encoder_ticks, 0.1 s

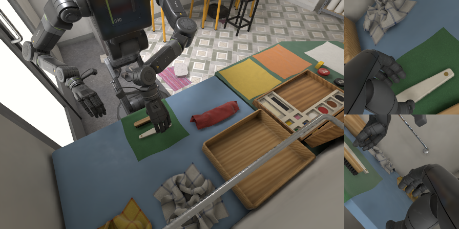R joints -31 45 11 134 13 -25 20, 393 -305 82, 62 0 -79, 75 31 59, 60, tips 15 9 124, 21 84 126, 4 85 125, -13 85 122, -27 83 111. L joints 77 -6 -85 61 42 -74 68, 565 -121 51, -7 1 -100, -100 6 7, 40, tips 15 -19 124, 21 -74 125, 4 -74 125, -13 -74 122, -27 -77 109. Torso joints 266. Base. Camera 926 -244 663, -50 28 -82, 52 85 -2
1699,2563,2175,3578,2200,1765,2273,60,15,9,124,21,84,126,4,85,125,-13,85,122,-27,83,111,2919,1982,1086,2745,2520,1205,2819,40,15,-19,124,21,-74,125,4,-74,125,-13,-74,122,-27,-77,109,266,0,0,2048

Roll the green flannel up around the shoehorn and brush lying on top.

1699,2563,2175,3578,2200,1764,2273,60,15,9,124,21,84,126,4,85,125,-13,85,122,-27,87,109,2919,1980,1089,2738,2527,1206,2812,41,15,-17,124,21,-77,125,4,-77,125,-12,-77,122,-27,-80,109,266,0,0,2048
